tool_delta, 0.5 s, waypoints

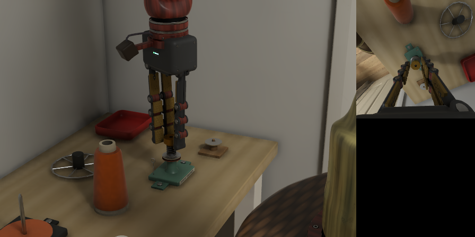R -18 415 948, 0 100 0, -59 0 80, 33. Base. Camera 496, -1 38 93, 100 1 0

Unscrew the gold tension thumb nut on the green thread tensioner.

R501500499500500579467
